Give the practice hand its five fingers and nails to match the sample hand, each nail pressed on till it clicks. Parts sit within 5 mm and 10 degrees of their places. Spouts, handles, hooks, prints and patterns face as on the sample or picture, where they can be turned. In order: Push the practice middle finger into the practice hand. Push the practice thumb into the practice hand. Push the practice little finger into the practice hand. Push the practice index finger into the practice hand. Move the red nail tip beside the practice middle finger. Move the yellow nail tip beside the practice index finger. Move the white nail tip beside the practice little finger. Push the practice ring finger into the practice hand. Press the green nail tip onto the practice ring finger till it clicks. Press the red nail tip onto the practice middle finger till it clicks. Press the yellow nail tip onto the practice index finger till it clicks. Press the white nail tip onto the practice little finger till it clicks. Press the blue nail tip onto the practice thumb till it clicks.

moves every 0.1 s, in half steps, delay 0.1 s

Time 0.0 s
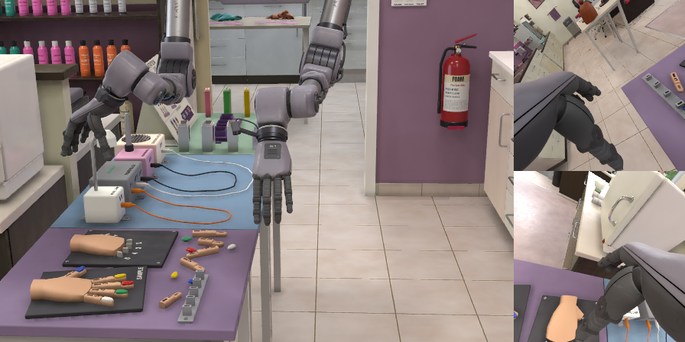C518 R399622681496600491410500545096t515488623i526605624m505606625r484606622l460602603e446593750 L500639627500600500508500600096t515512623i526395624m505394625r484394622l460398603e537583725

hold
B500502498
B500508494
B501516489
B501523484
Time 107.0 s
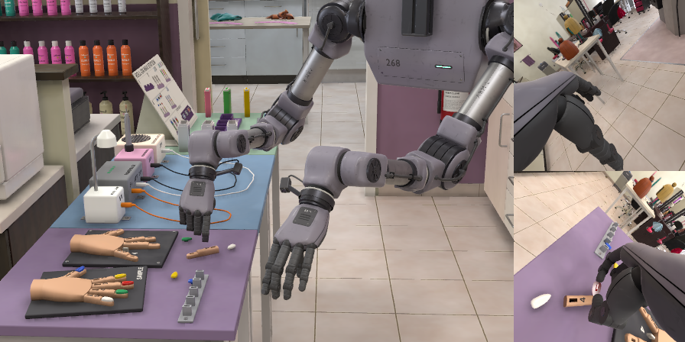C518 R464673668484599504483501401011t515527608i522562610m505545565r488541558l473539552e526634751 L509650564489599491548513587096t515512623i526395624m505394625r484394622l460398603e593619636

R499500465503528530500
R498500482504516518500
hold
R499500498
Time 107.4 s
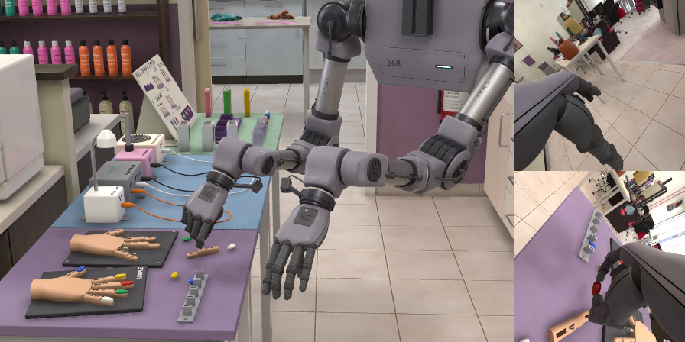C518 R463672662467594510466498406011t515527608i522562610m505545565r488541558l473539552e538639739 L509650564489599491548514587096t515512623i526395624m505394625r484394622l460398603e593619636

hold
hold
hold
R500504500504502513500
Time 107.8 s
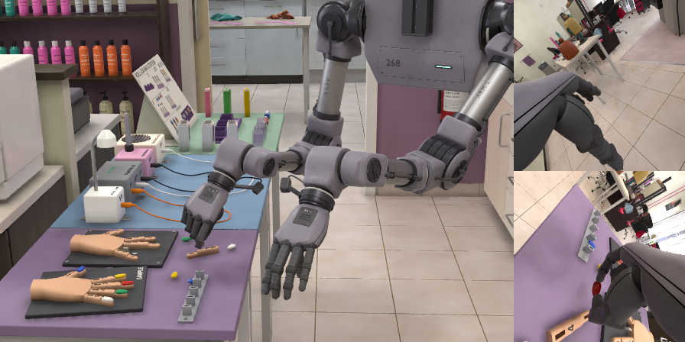C518 R463672661467594510466498406011t515527608i522562610m505545565r488541558l473539552e539639739 L509650564489599491548514587096t515512623i526395624m505394625r484394622l460398603e593619636

R502508499507504529500
R508514499511504543500
R506514500514506550500
R504514501513506555500
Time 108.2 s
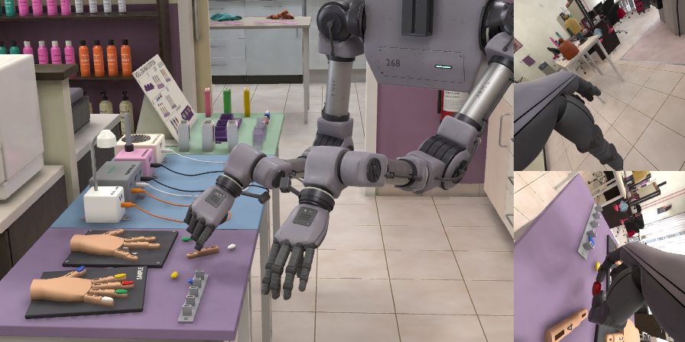C518 R462674662446583517464496407011t515527608i522562610m505545565r488541558l473539552e553640733 L509650564489599491548514587096t515512623i526395624m505394625r484394622l460398603e593619636

R506514498513506553500
R506514500511506549500
R506514498509506548500
R504516499508506544500
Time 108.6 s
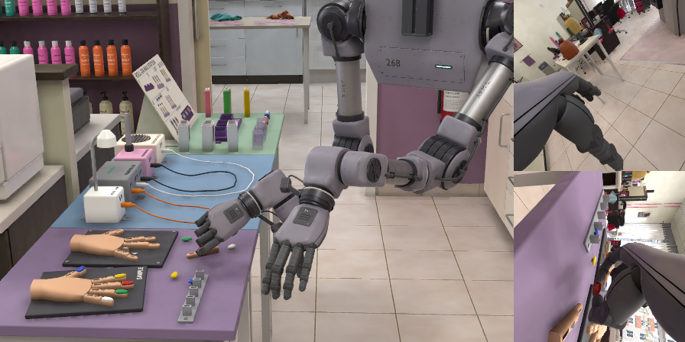C518 R463675662421555527462490408011t515527608i522562610m505545565r488541558l473539552e558640734 L509650564489599491548514587096t515512623i526395624m505394625r484394622l460398603e593619636

R504516499509506541500
R501514497507504534500
R499516498502500520500
R498516501501500508500
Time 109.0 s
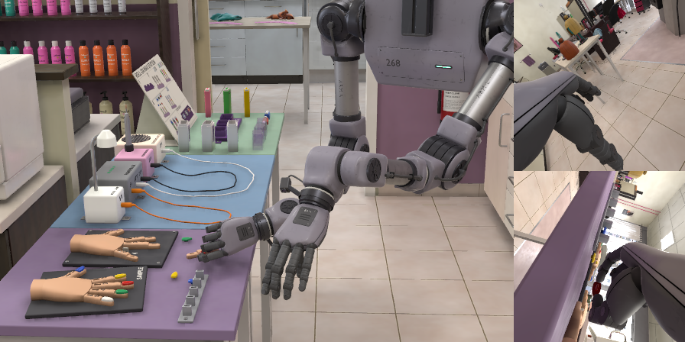C518 R463678662410530533461485409011t515527608i522562610m505545565r488541558l473539552e555640733 L509650564489599491548514587096t515512623i526395624m505394625r484394622l460398603e593619636

R501516502
R500514500
R500508500
hold
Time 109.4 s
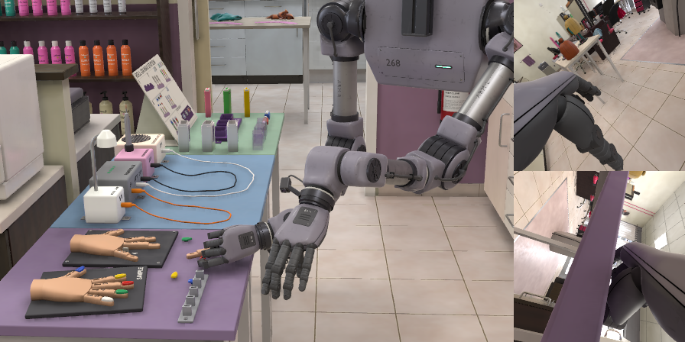C518 R463681662410528533462484409011t515527608i522562610m505545565r488541558l473539552e554640733 L509650564489599491548514587096t515512623i526395624m505394625r484394622l460398603e593619636

R500500500
hold
hold
R504502499
R506504500
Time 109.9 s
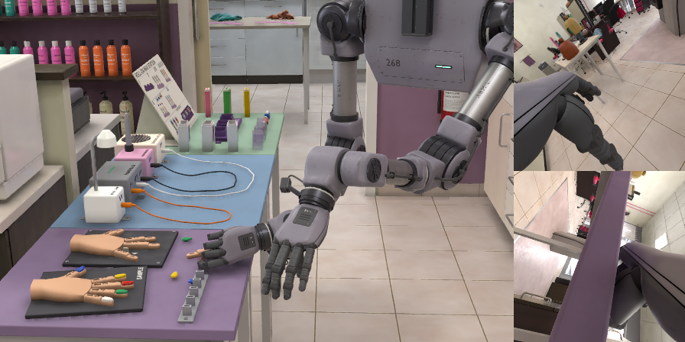C518 R463681662410528533462484409011t515527608i522562610m505545565r488541558l473539552e554640733 L509650564489599491548514587096t515512623i526395624m505394625r484394622l460398603e593619636

hold
hold
hold
R504502499
R506504498
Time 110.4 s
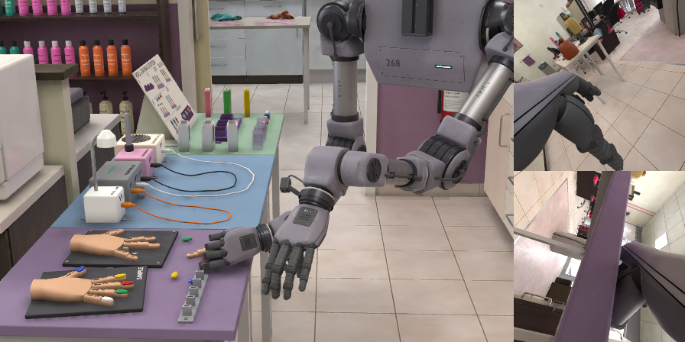C518 R464682662410528533462484409011t515527608i522562610m505545565r488541558l473539552e554640733 L509650564489599491548514587096t515512623i526395624m505394625r484394622l460398603e593619636

hold
hold
hold
R504500501
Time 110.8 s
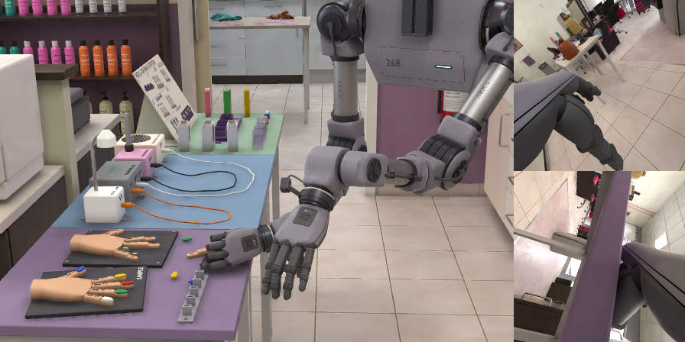C518 R465682661410528533462484409011t515527608i522562610m505545565r488541558l473539552e554640732 L509650564489599491548514587096t515512623i526395624m505394625r484394622l460398603e593619636

R506502500
R506502500
R504502501
Rt502504499i500496499r500501499
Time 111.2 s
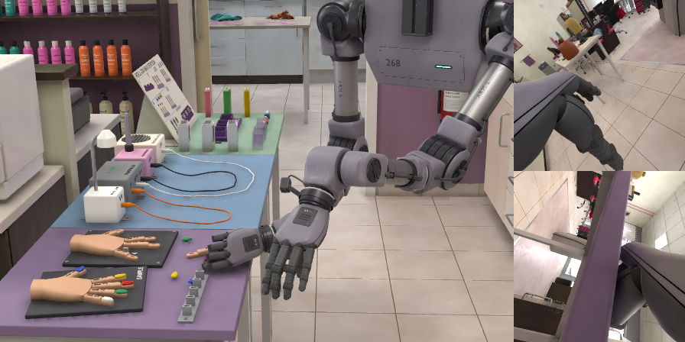C518 R466682661410528533462484409011t515527608i522562610m505545565r488541558l473539552e555640732 L509650564489599491548514587096t515512623i526395624m505394625r484394622l460398603e593619636

R502500499t502503499i500497499m500499501r500501500l500500501
Rm500499502r500500502
Rt501503499l500500502
Ri500498499l500500501
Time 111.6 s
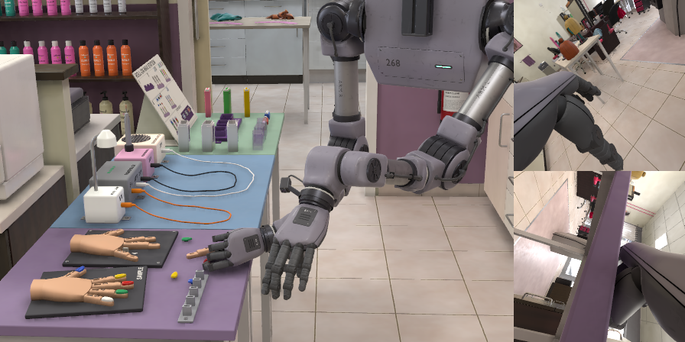C518 R466682661410528533462484409010t516527608i522562610m505544566r488542559l473539553e556640732 L509650564489599491548514587096t515512623i526395624m505394625r484394622l460398603e593619636

Rt500501500i500499500m500500499r500500499l500500499
Rt500499500i500501500l500500499
hold
Rt500498500i500502500
Ri500502500
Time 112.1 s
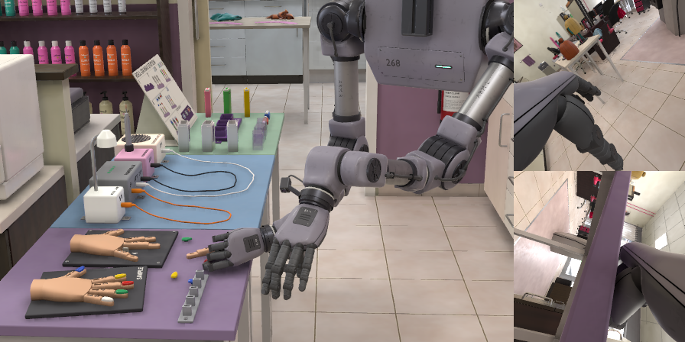C518 R466682661410528533462484409011t515527608i522562610m505544566r488542558l473539553e556640732 L509650564489599491548514587096t515512623i526395624m505394625r484394622l460398603e593619636

Rt500496500i500504500
Rt501494500i501507500m500500502r500500502l500499502
Rm500500505r500499504l500499504
Ri500503500m500500506r500499505l500499505
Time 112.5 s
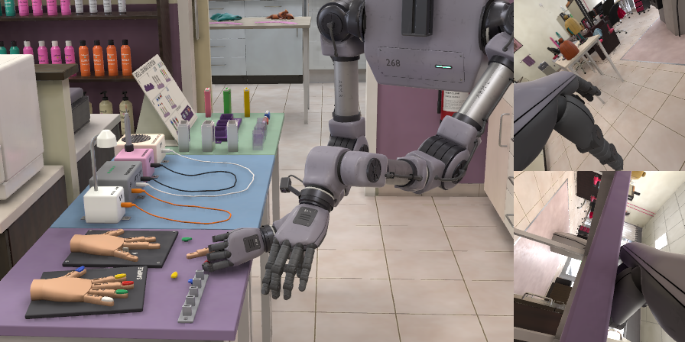C518 R466682661410528533462484409019t515522608i523568610m505544567r488542559l473538554e556640732 L509650564489599491548514587096t515512623i526395624m505394625r484394622l460398603e593619636

Rm500500506r500499505
Rl500500503
Ri500499500r500500502
Rt501500501m500500501r500500501
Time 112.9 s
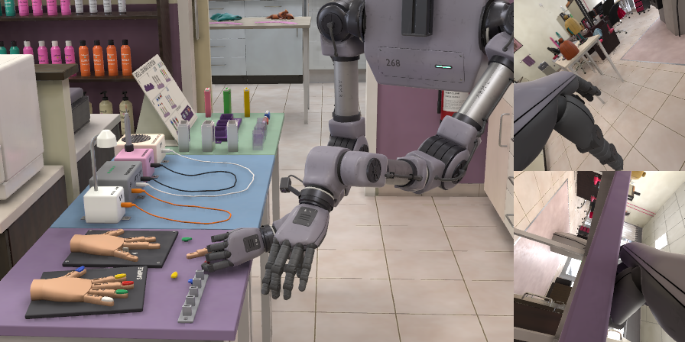C518 R466682661410528533462484409021t515520608i523569610m505544574r489540565l473538559e556640732 L509650564489599491548514587096t515512623i526395624m505394625r484394622l460398603e593619636

Rt501501501
hold
R506500500t501501500
R513498500
R515488500499500503500
R511478501498500501500t500501500
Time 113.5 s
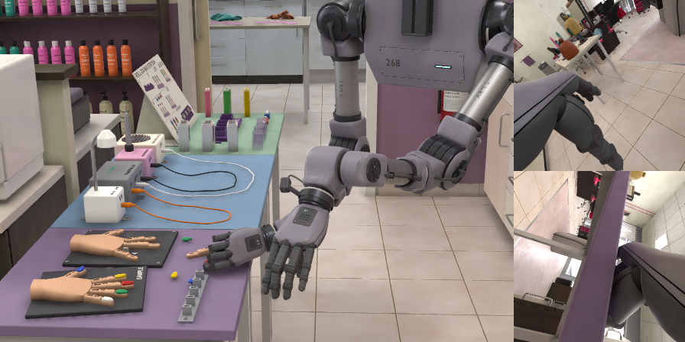C518 R468682661410528533462484409019t516522609i523569610m505544574r489540566l473538559e558640733 L509650564489599491548514587096t515512623i526395624m505394625r484394622l460398603e593619636

R506468500499500496500
R502466499499498492500t499502500
R496476501498496480500
R489486504495494466500
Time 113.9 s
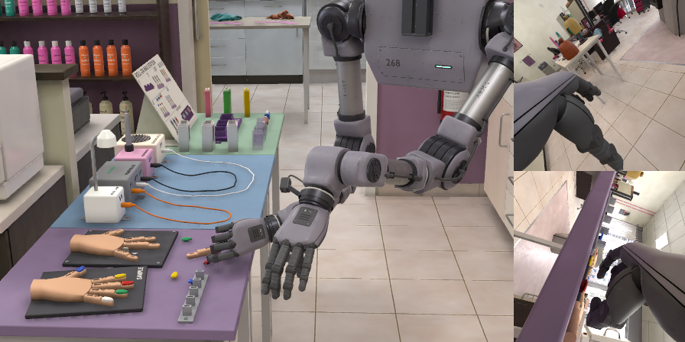C518 R469676661411533532462485409018t515523609i523569610m505544574r489540566l473538559e561640734 L509650564489599491548514587096t515512623i526395624m505394625r484394622l460398603e593619636

R487492504491492459500
R486494502491492459500
R487496504491494459500
R486496502490494457500
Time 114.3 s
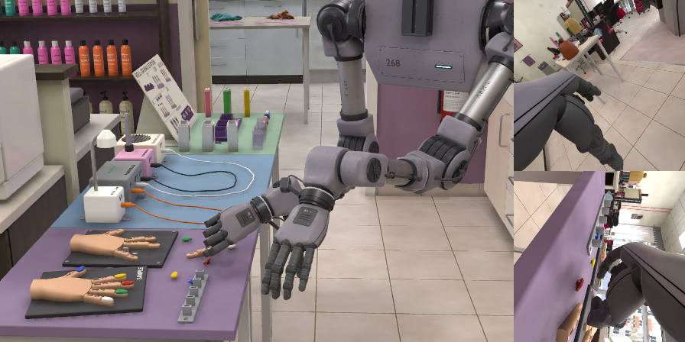C518 R466675662424560524464491407017t515524609i523569610m505544574r489540566l473538559e562640734 L509650564489599491548514587096t515512623i526395624m505394625r484394622l460398603e593619636

R486498502490494457500
R485498500490494457500
R488498502490494457500
R488496502488494456500
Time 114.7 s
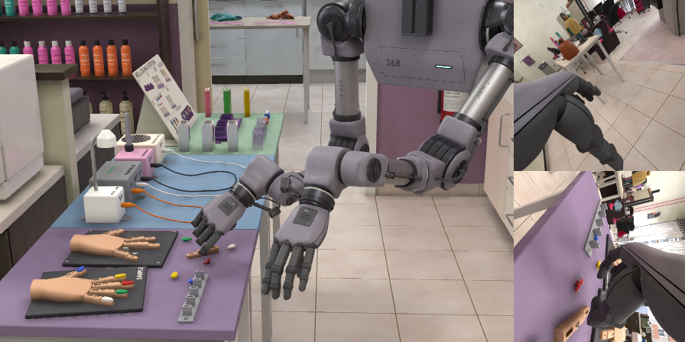C518 R464675662445582515466495406017t515524609i523569610m505544574r489540566l473538559e550640736 L509650564489599491548514587096t515512623i526395624m505394625r484394622l460398603e593619636

R486496502488496456500
R486498502489498457500
R486498502489498457500
R487498504489498457500
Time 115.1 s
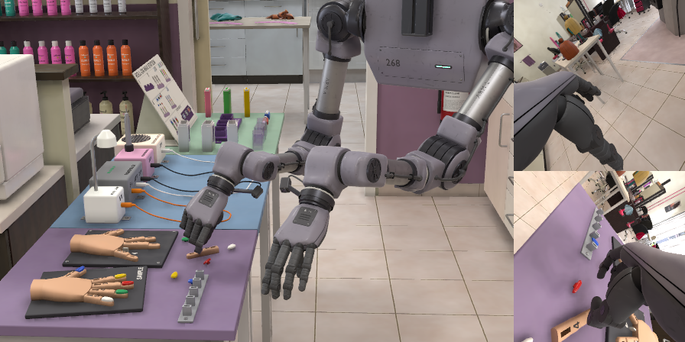C518 R462675662474596506467497406017t515524609i523569610m505544574r489540566l473538559e531637744 L509650564489599491548514587096t515512623i526395624m505394625r484394622l460398603e593619636

R489496504488498464500
R490498503491500471500
R496500501495500483500
hold
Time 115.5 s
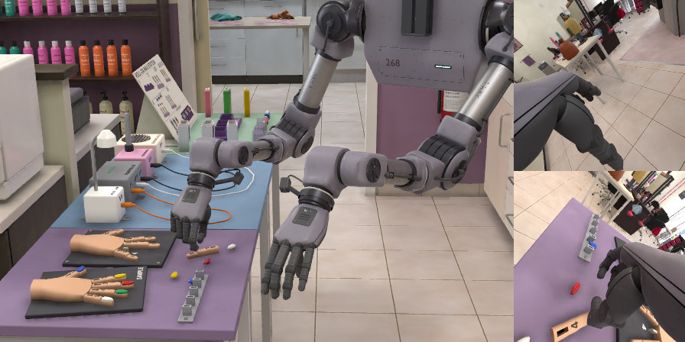C518 R461675663498600499468499405017t515524609i523569610m505544574r489540566l473538559e519632749 L509650564489599491548514587096t515512623i526395624m505394625r484394622l460398603e593619636

hold
hold
R501500497500488500500i500498500
R503500497500474500500t500504500i499495500
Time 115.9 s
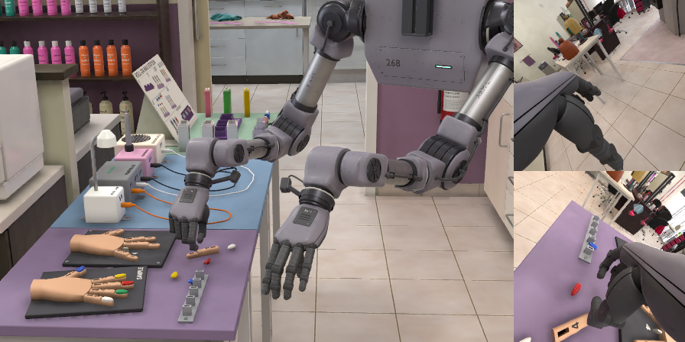C518 R461675663499600499469498405017t515524609i523569610m505544574r489540566l473538559e518631749 L509650564489599491548514587096t515512623i526395624m505394625r484394622l460398603e593619636

R505500494500456500500
R506500494500440500500
R508500493499430498500t500502500
R510500493499424498500t501499499i500498499
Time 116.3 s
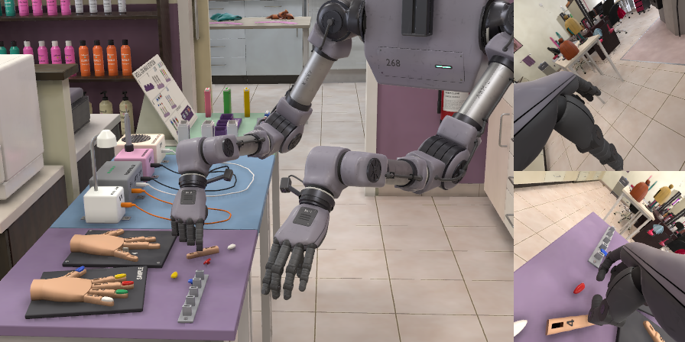C518 R462675662500600499506499400011t515527609i522564610m505544574r489540566l473538559e510628747 L509650564489599491548514587096t515512623i526395624m505394625r484394622l460398603e593619636

R512500490500422500500t501501498i500496498m500500497r500500497l500500498
R510500491500424500500t500500499i500501500m500500501r500500501l500499500
R510504493501432497500t499501501i500502501m500500501r500500501
R509508495502442499500i500502501l500500501
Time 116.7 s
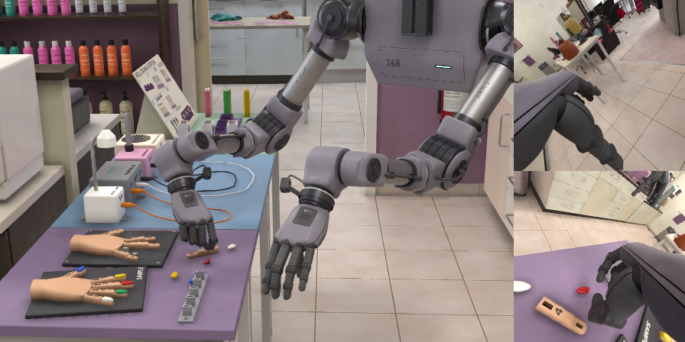C518 R464675660500600498559498419010t516528608i522563609m505543574r489540565l473537559e504626733 L509650564489599491548514587096t515512623i526395624m505394625r484394622l460398603e593619636

R507516496502458499500
R506522498502474499500t500501500
R502516499
R500506500500498500500
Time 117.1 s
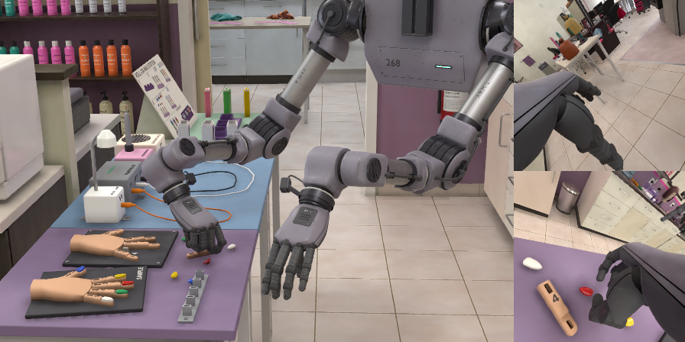C518 R466679659501600499578498438010t515529609i522564610m505544574r489540566l473538559e504626724 L509650564489599491548514587096t515512623i526395624m505394625r484394622l460398603e593619636

hold
hold
R510498497497500490500
R517498495491500480500
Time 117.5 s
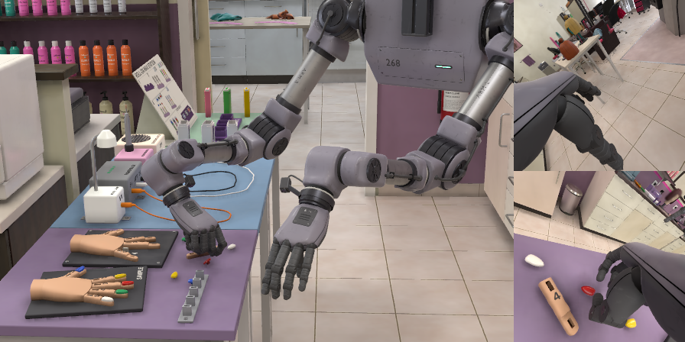C518 R466679659502600499579498438009t515529609i522564610m505544574r489540566l473538559e504626724 L509650564489599491548514587096t515512623i526395624m505394625r484394622l460398603e593619636

R521498493490500474500
R521500493490500474500
R515506495491500480500
R510512497494500489500
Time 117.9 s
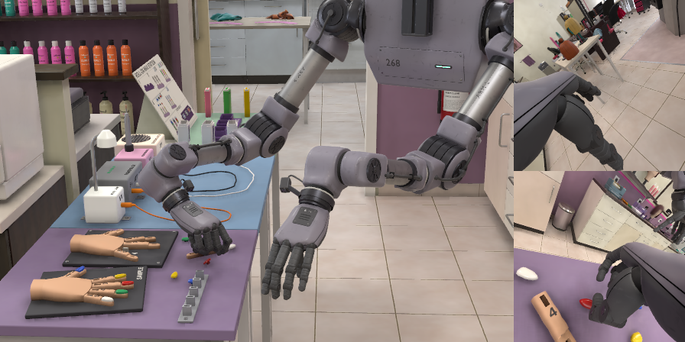C518 R471679657520598491577479439009t515529609i522564610m505544574r489540566l473538559e501625723 L509650564489599491548514587096t515512623i526395624m505394625r484394622l460398603e593619636

R506514498
R505512496
R505508496
R505502496
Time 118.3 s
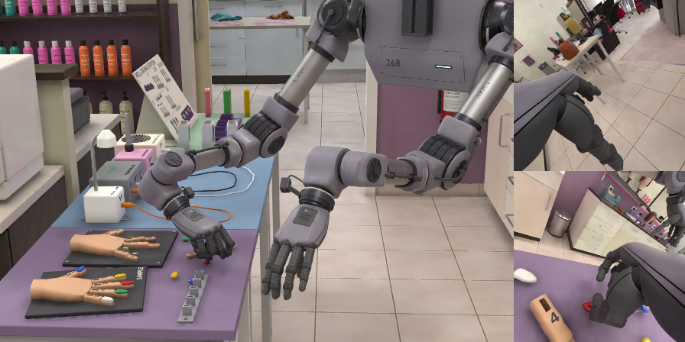C518 R473681656523597490576475440009t515530608i522564610m505544574r489540566l473538559e502625722 L509650564489599491548514587096t515512623i526395624m505394625r484394622l460398603e593619636

R508502498t500499500
R508502498
hold
hold
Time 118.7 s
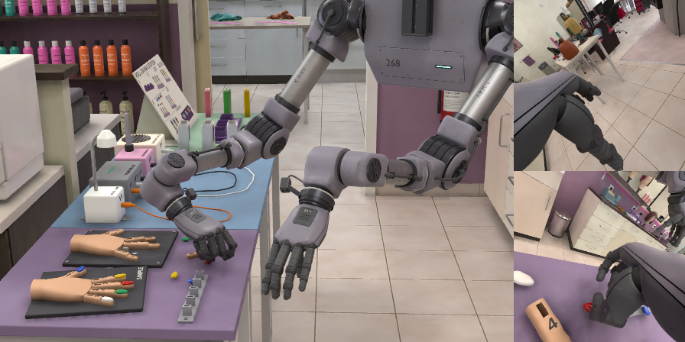C518 R474681656523597490576476440009t515530608i522564610m505544574r489540566l473538559e503626722 L509650564489599491548514587096t515512623i526395624m505394625r484394622l460398603e593619636

Rt500499501
R500500500
hold
R500496500t501499501
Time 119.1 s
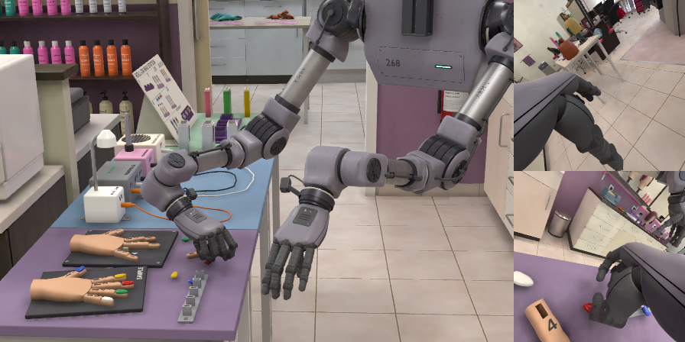C518 R474681656523597490576476440009t515529608i522564610m505544574r489540566l473538559e503626722 L509650564489599491548514587096t515512623i526395624m505394625r484394622l460398603e593619636

R498494501
R496492501501500504500
R490490503503500510500t500500499
R483492505508500518500
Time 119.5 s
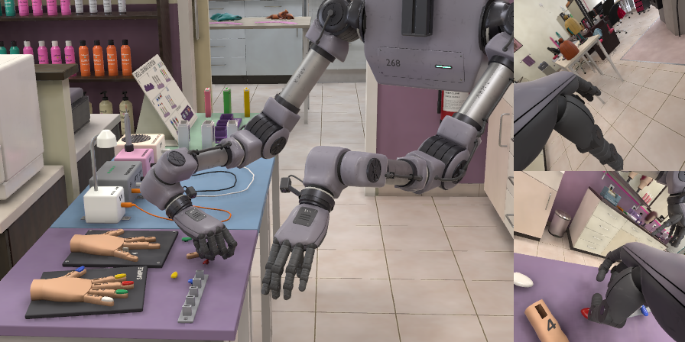C518 R473680656521597491576478440010t516528609i522564610m505544574r489540566l473538559e503626724 L509650564489599491548514587096t515512623i526395624m505394625r484394622l460398603e593619636

R477494507512500525500
R478494505512500524500
R482494504509500520500
R489494504
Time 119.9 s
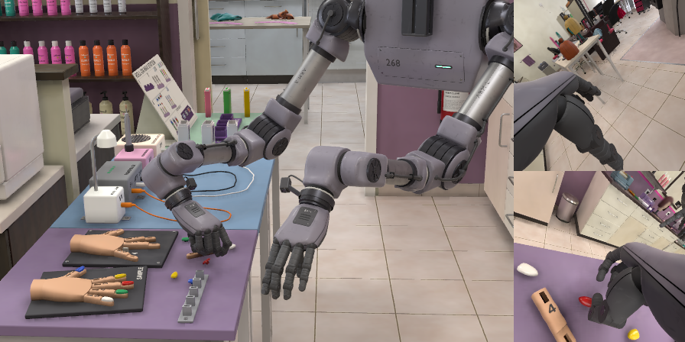C518 R468678658505600498579495438010t516528608i522564610m505544574r489540566l473538559e504627724 L509650564489599491548514587096t515512623i526395624m505394625r484394622l460398603e593619636

R496498501
hold
hold
R506500500497500490500
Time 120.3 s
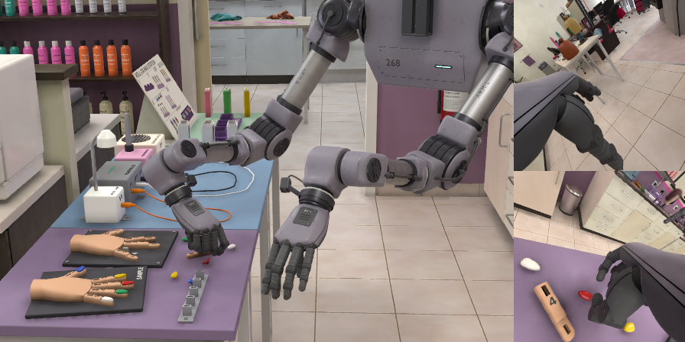C518 R467678658501600499579498438010t516528608i522564610m505544574r489540566l473538559e504627724 L509650564489599491548514587096t515512623i526395624m505394625r484394622l460398603e593619636

R512502498492500482500
R514502498488500475500
R515502500487502473500
R511508501491502480500
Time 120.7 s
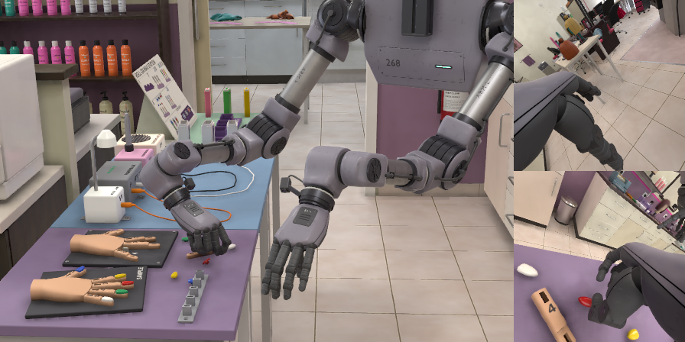C518 R470678657516598493577483439010t516528608i522564610m505544574r489540566l473538559e502625724 L509650564489599491548514587096t515512623i526395624m505394625r484394622l460398603e593619636

R506514500497500490500
R505514496499500496500
R505512496
R506508498
